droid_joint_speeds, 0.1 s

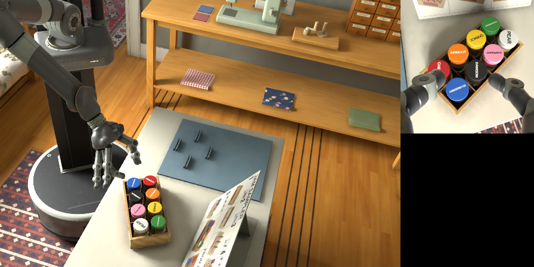R joints 48 55 54 127 26 -21 18, 627 110 966, 57 40 -72, 58 -82 0, 58, tips 0 -42 176, 30 124 158, 0 40 178, -30 124 157. Torso joints 854. Base. Camera 1603 -92 2087, -65 31 -69, 35 93 8

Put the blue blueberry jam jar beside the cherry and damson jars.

[0.15, -0.43, 0.14, -0.03, 0.05, 0.45, -0.01, 0.61, 0.000, 0.000, 0.000, 0.000, 0.000, 0.000, 0.000, 0.000, 0.000, 0.000, 0.000, 0.000, -0.002, 0.000, 0.000, 0.00]
